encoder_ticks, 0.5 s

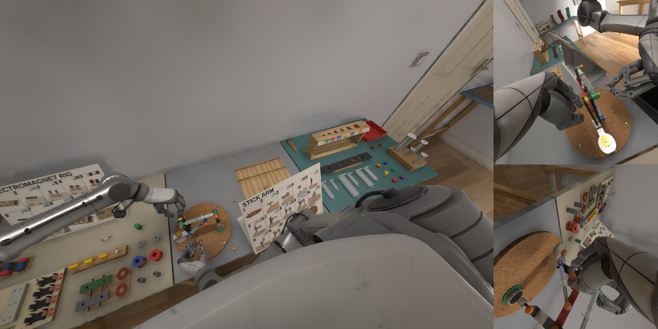R joints 19 12 -101 99 -47 -80 10, 340 88 148, 84 -30 -45, 23 95 -20, 6, tips 16 38 134, 26 62 135, 6 59 135, -11 46 61. L joints 47 54 -69 113 94 -53 -35, 467 130 214, -21 1 -98, 6 100 0, 11, tips 16 -37 134, 25 -64 136, 7 -64 135, -11 -65 131. Torso joints 945. Base. Head -24 52. Camera 123 -29 856, 56 -25 -79, -41 -91 0
2264,2185,901,3170,1516,1137,2159,6,16,38,134,26,62,135,6,59,135,-11,46,61,2582,2659,1264,3331,3114,1442,1654,11,16,-37,134,25,-64,136,7,-64,135,-11,-65,131,945,0,0,2048,1774,2640

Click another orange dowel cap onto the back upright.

2330,2172,833,3157,1475,1116,2011,0,15,47,131,24,56,133,6,56,134,-11,46,60,2581,2659,1264,3331,3114,1442,1653,11,17,-37,134,25,-64,136,7,-64,135,-11,-65,131,945,0,0,2048,1774,2640
